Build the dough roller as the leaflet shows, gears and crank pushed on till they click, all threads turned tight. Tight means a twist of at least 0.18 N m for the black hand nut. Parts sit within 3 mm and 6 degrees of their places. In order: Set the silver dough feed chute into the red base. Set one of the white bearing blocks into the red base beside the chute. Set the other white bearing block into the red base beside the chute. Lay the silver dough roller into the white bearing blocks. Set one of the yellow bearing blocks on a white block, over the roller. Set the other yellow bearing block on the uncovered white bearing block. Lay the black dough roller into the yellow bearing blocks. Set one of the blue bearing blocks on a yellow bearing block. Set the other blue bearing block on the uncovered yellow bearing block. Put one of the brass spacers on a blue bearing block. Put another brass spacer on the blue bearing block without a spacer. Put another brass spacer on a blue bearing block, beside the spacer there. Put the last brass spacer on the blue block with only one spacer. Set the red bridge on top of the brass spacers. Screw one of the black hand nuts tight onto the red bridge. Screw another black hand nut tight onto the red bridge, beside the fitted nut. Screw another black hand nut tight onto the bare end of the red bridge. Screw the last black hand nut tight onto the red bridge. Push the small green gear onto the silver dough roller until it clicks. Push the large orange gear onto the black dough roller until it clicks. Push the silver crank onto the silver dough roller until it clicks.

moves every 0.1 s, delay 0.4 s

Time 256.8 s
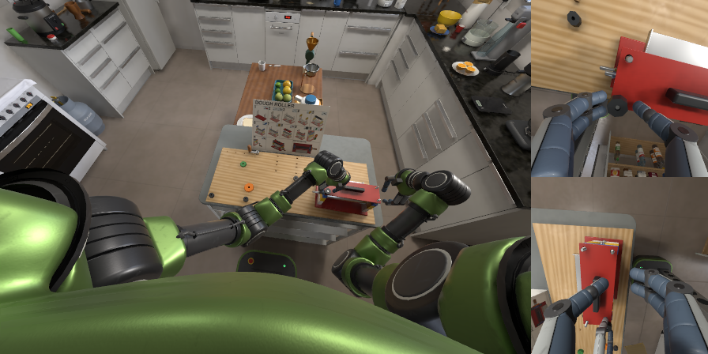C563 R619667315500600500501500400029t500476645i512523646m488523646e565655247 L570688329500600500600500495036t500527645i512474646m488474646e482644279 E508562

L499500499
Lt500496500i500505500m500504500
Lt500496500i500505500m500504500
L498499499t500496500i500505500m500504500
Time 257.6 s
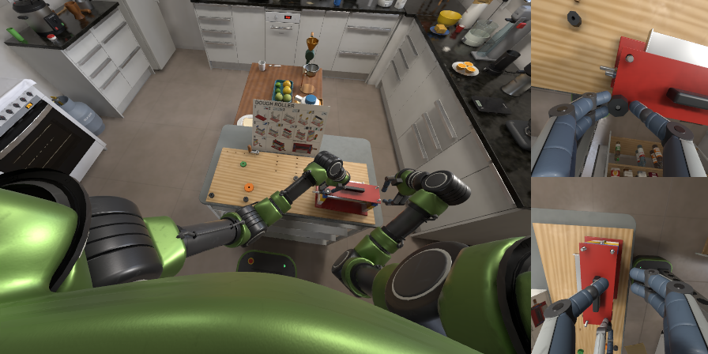C563 R619667315500600500501500400029t500476645i512523646m488523646e565656247 L570688329500600500600500495025t500522645i512481646m488479646e483644279 E508562

L498499499500535501500t500486494i500511495m500512496
L498499499500549500500
L498499498500554500500t500485494i500512495m500510497
L498499498500556500500t500483493i500513495m500511496
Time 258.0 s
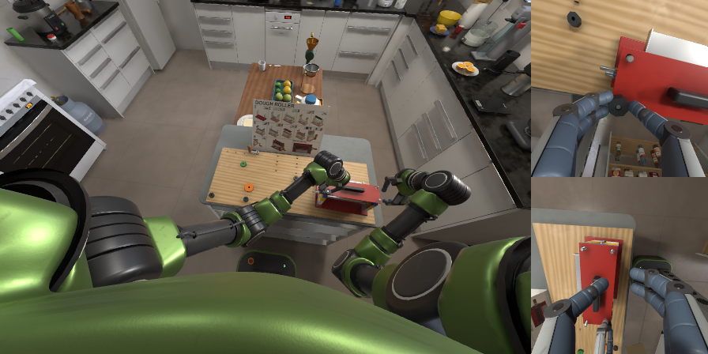C563 R619667315500600500501500400029t500476645i512523646m488523646e565656247 L570688329500600500600500493022t500520646i512483647m488479647e483644279 E508562

L497499498500556500500t500481492i500514495m500513496
L497499498500556500500
L496499498499553500500
L495498498499538500500
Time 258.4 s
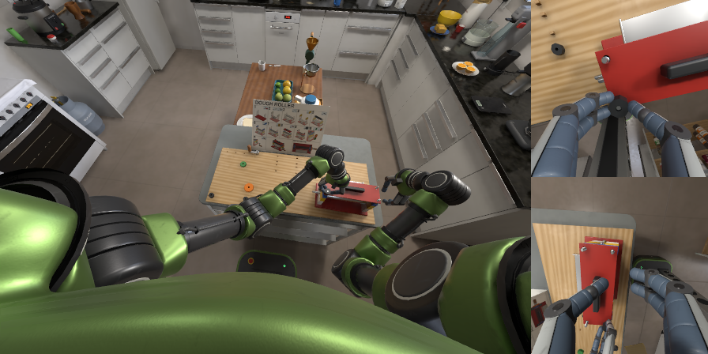C563 R619667315500600500501500400029t500476645i512523646m488523646e565655247 L570688329500600500582500443019t500519645i512484646m488482646e486640284 E508562

L495498499499521501500
L496499500500508501500
L496499500
hold
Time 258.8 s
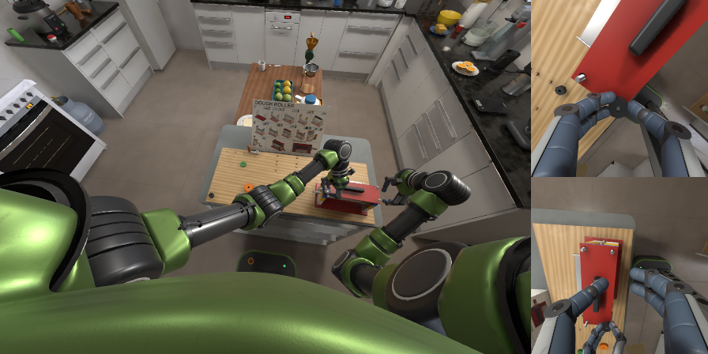C563 R619667315500600500501500400029t500476645i512523646m488523646e564656247 L570688329501600500533500406018t500519645i512486645m488481646e494631291 E508562

Lt500485494i500510496m500509497
Lt500495498i500504499m500503499
L497498500t500501500i500499500m500499500
Lt500502500i500498500m500498500
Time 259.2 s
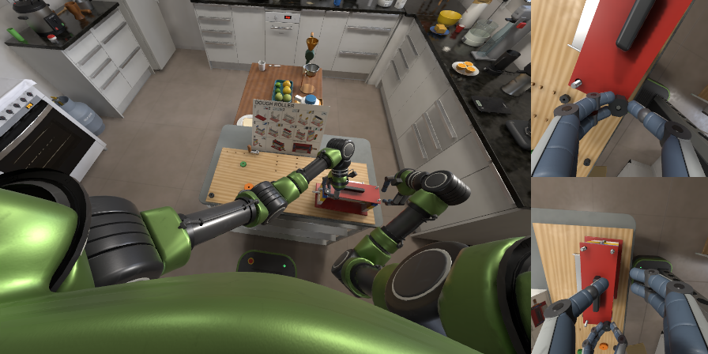C563 R619667315500600500501500400029t500476645i512523646m488523646e564656247 L569688329500600500522500402018t500519645i512485646m488482646e497628293 E508562

L497499500500497500500t500503500i500497500m500496500
L497499500500480500500t500503500i500496500m500496500
L498500499500460500500t500506500i500490500m500494500
L499500499500445500500t500506500
L499499499500439500500t500504500i500494500
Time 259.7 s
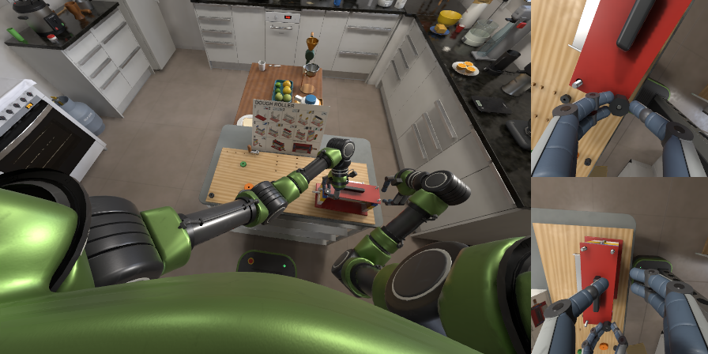C563 R619667315500600500501500400029t500476645i512523646m488523646e565656247 L569688329500600500521500402023t500522645i512483646m488480646e497628293 E508562

L499499499500438499500t500499500i500498500
L499499499500441499500t500498500
L499499498500458499500
hold
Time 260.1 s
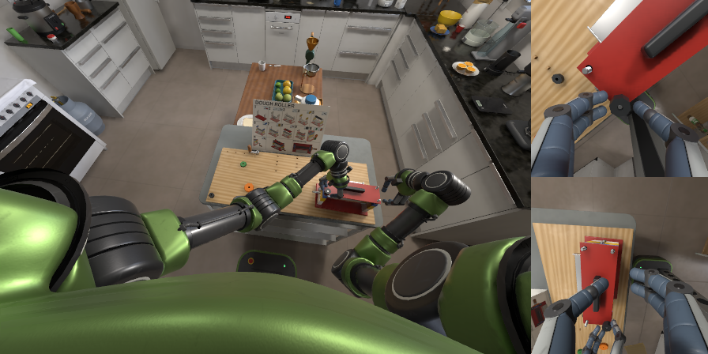C563 R619667315500600500501500400029t500476645i512523646m488523646e565656247 L569688329500600500562500422037t500529645i512475646m488475646e492634289 E508562

hold
L499499499
hold
Lt500497500i500504500m500503500
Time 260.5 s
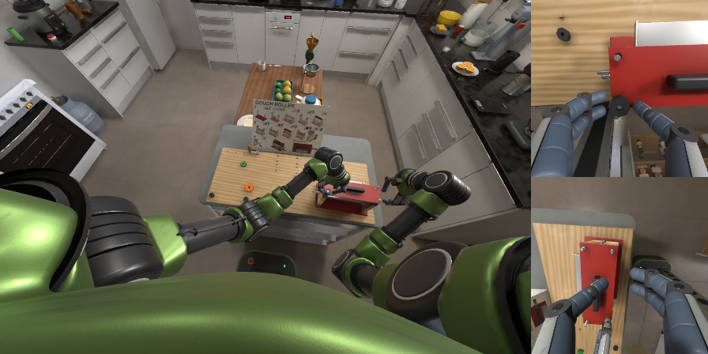C563 R619667315500600500501500400029t500476645i512523646m488523646e565656247 L570688330500600500596500472036t500527645i512474646m488474646e485642282 E508562

L499500499t500496500m500504500
Lt500496500i500504500m500504500
Lt500496500i500504500m500504500
Lt500496500i500504500m500504500
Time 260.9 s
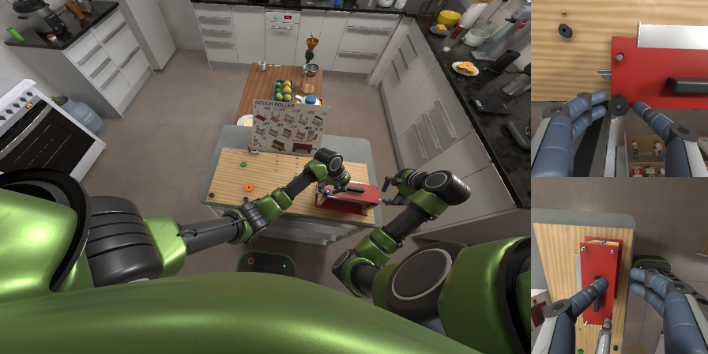C563 R619667315500600500501500400029t500476645i512523646m488523646e565656247 L570688329500600500597500475036t500527645i512474646m488474646e484642281 E508562

Lt500496500i500504500m500504500
Lt500501500i500504500m500504500
Li500504500m500499500
L498499499500503500500i500501500
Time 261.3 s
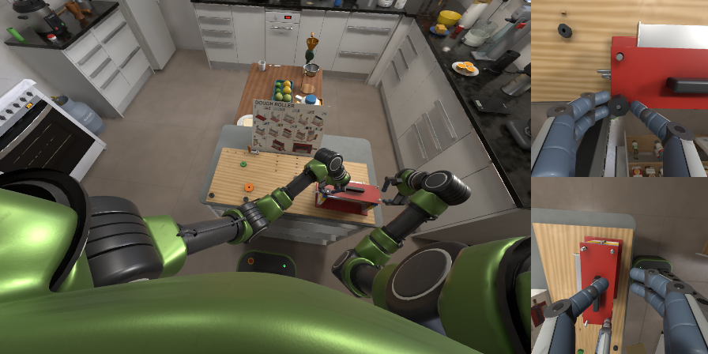C563 R619667315500600500501500400029t500476645i512523646m488523646e565656247 L570688329500600500597500475026t500522645i512479646m488479646e484642281 E508562

L498499499500520500500t500492498i500504499m500506499
L499499499501540500500t500484495i500510497m500512497
L499499499500555500500t500487496i500508497m500509497
L498499499500561500500t500487495i500509496m500508497
L498499500500562500500t500486495i500511496m500509497
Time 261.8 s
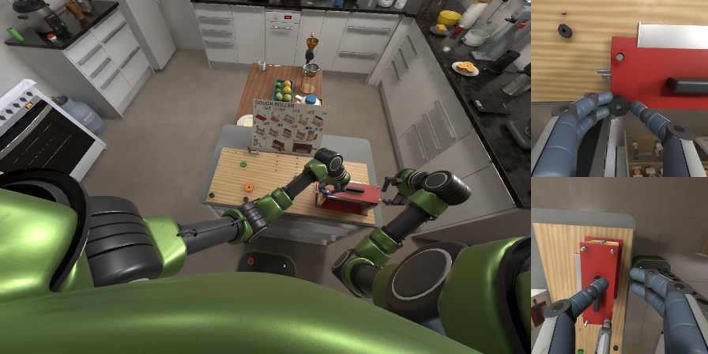C563 R619667315500600500501500400029t500476645i512523646m488523646e565656247 L570688329500600500597500474024t500523645i512482647m488480647e484642281 E508562

L499498501500559499500t500484494i500513495m500509497
L500498501500543499500t500482493i500515494m500509497
L500498501t500481492i500516494
hold
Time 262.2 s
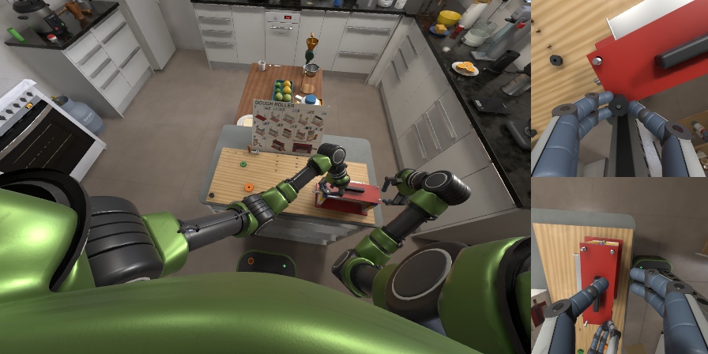C563 R619667315500600500501500400029t500476645i512523646m488523646e565656247 L569688329500600500570501429019t500519645i512483646m488484645e490637287 E508562

L500498501500503500500
hold
hold
Rt500495500i500505500m500505500 Lt500485495i500512496m500507498
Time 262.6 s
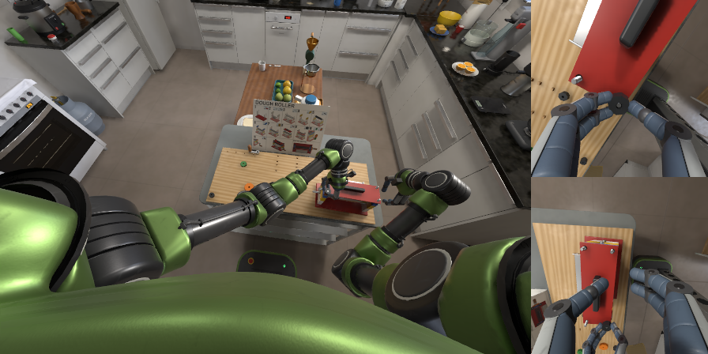C563 R619667315500600500501500400029t500476645i512523646m488523646e565656247 L569688329500600500524500403019t500520645i512482646m488485645e497629292 E508562

R497500500500499500500 L501497501t500495499i500504499m500502500
R487502499500496500500 Lt500501500i500499500m500499500
R475505500500492500500 L501496501t500502500i500498500m500497500
R459508505500488500500 L500490501501500500500t500503500i500497500m500496500
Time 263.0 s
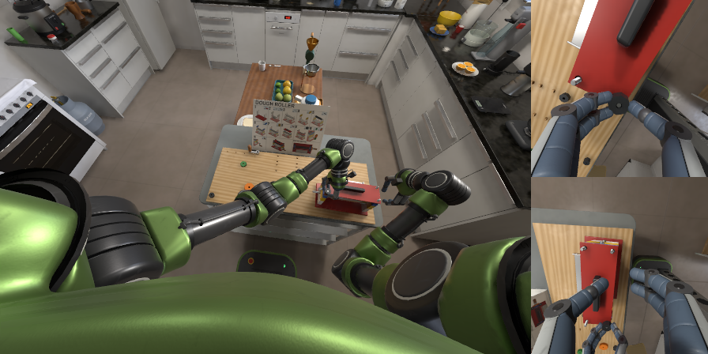C563 R619667315500600500501500400029t500476645i512523646m488523646e565656247 L569688329500600500522500402019t500520645i512482646m488485645e497628293 E508562

R447508511500485500500 L496483501501496500500t500503500i500496500m500495500
R439508518500484500500 L479480501500485500500t500504500i500494500m500492500
R436507523500485500500 L459481502500472500500t500503500
R436507527501486500500 L441483503500464500500m500495501
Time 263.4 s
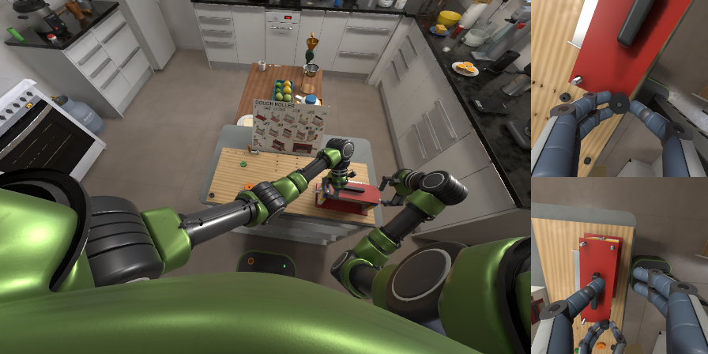C563 R616668315500600500505500400039t500472645i512527646m488527646e564656246 L569688329500600500522500402023t500523645i512481646m488485646e497628293 E508562

R437509530501487500500 L433485504500462500500
R439511532501487501500 L430487504499464500500
R442514534500487501500 L430489505499467500500m500499500
R445516536500488501500 L431491505500469500500
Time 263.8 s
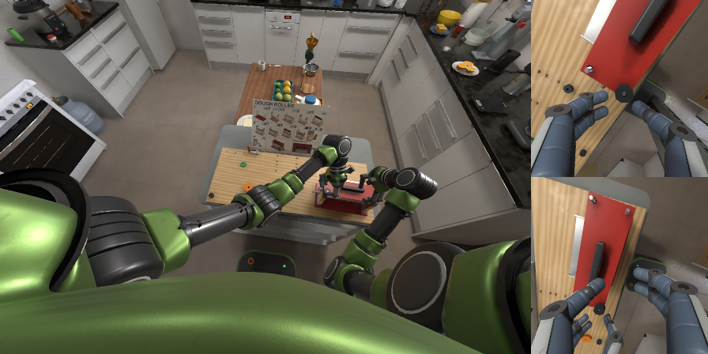C563 R597671321500600499522499403039t500471645i512528646m488528646e556657241 L564682330500600500535500406034t500527645i512475646m488477646e491634290 E508562

R447520537500488500500 L431492505500471500500
R449523538501489500500 L430493505500472500500
R451528538501488500500 L429493505500473501500
R454532538501488501500 L429493505500474501500
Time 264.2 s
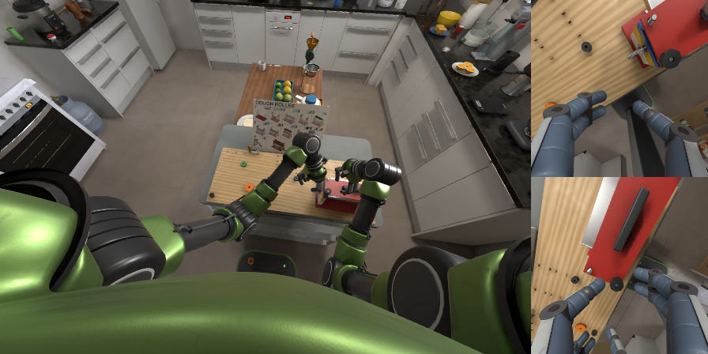C563 R577675332501600500537500407039t500471645i512528646m488528646e557657243 L542677332500600500571500430036t500527645i512474646m488474647e474646283 E508562

R458538537501488501500 L430493505500474501500
R464543536501489501500 L431494505500475501500
R470548534501489501500 L431495505500475501500
R476550532501490500500 L431495505500476501500
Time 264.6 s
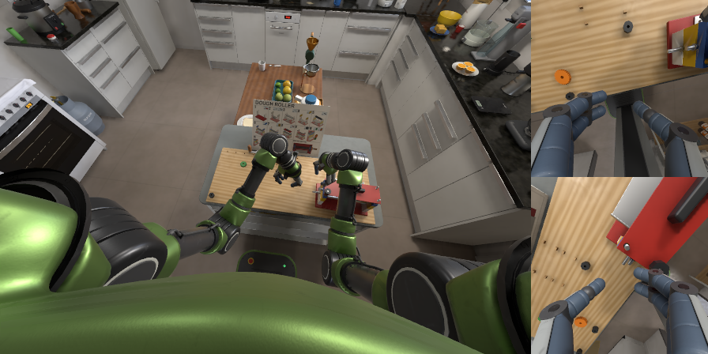C563 R559683345501600499550499413039t500471645i512528646m488528646e556656249 L518675334501600500590499457036t500527645i512474646m488474647e459653274 E508562

R482551528501491500500 L431495505500475500500
R489544520501493500500 L431495505500475500500
R495534511 L431496505500475501500
R499520504 L431496505500475501500
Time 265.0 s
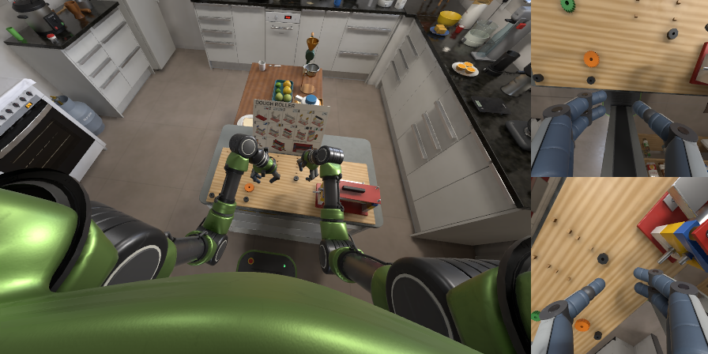C563 R546697357500600499561499421039t500471645i512528646m488528646e555654258 L495673336501600500599499487036t500527645i512474646m488474647e450656265 E508562

L431495505500475501500
L430495505500474501500
L430496506500473501500
L430497506500472501500
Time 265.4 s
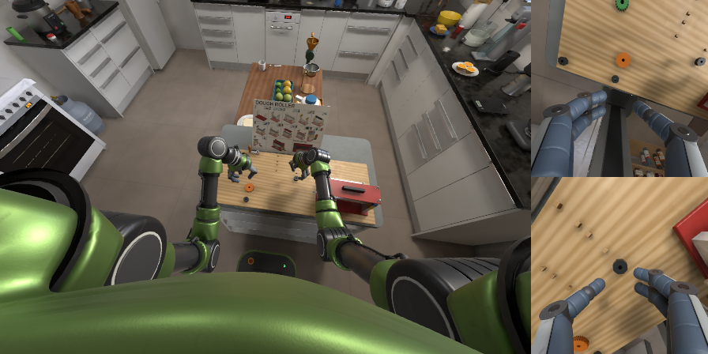C563 R541713365501600499568499427039t500471645i512528646m488528646e554652266 L471671338501600500599499516036t500527645i512474646m488474647e446656259 E508562

L431497506500471501500
L431496506500470501500
L431496506500468501500
L432495506500465501500
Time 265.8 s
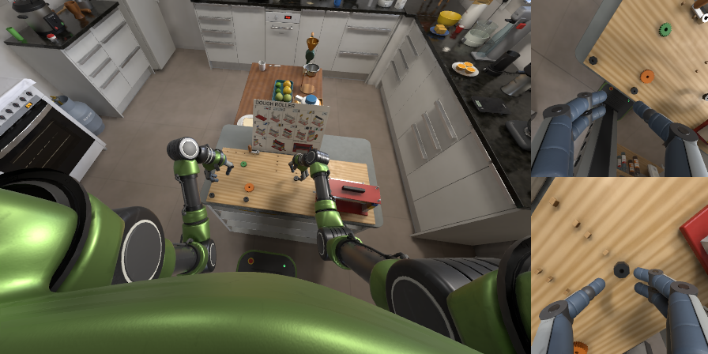C563 R541715366500600500568500427039t500471645i512528646m488528646e554652267 L447670340501600500589499546036t500527645i512474646m488474647e444657258 E508562

L436496506499463501500
L447496505500466501500
L461496504500472501500
L478497502500483501500
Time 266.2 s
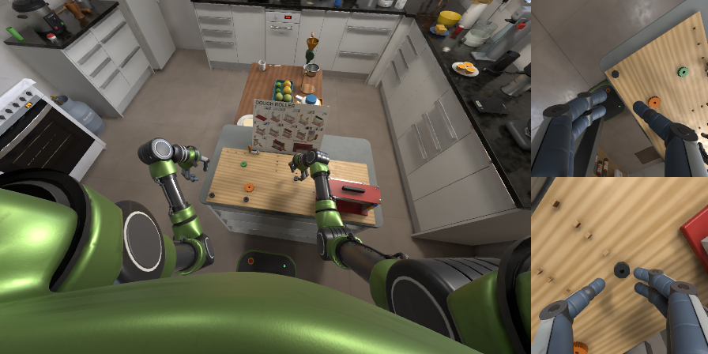C563 R541715366500600500568500427039t500471645i512528646m488528646e554652267 L424669342501600500568499574036t500527645i512474646m488474647e441656260 E508562

L490498501
L498499499500498501500
hold
L501499499
